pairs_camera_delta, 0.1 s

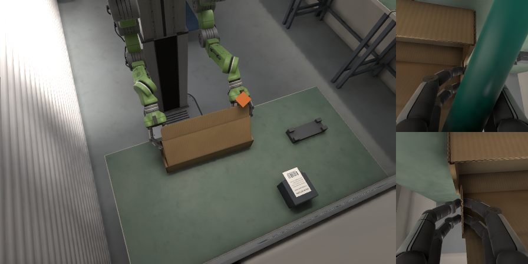R -150 58 1030, 27 95 16, 94 -30 16, 0, tips 17 -7 146, 18 7 145, -18 7 146, -18 -7 146. L 219 -63 1124, 29 94 18, 91 -33 26, 0, tips 18 9 145, 18 -5 145, -18 -7 146, -18 7 147. Base. Camera 1936, 4 -48 -88

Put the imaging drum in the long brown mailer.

R: position x=-6 y=+3 z=+27 rotation rx=-10.5 ry=+2.9 rz=-2.1 thumb thumb_x=+1 thumb_y=+13 thumb_z=-6 index index_x=+0 index_y=-16 index_z=-8 middle middle_x=-1 middle_y=-18 middle_z=-9 ring ring_x=+0 ring_y=+19 ring_z=-10 | L: position x=-4 y=+2 z=+19 rotation rx=-10.7 ry=+3.5 rz=-2.4 thumb thumb_x=+0 thumb_y=-11 thumb_z=-5 index index_x=+0 index_y=+13 index_z=-6 middle middle_x=+0 middle_y=+18 middle_z=-9 ring ring_x=+0 ring_y=-19 ring_z=-11 | base forward=+0 left=+0 turn_left=+0.0
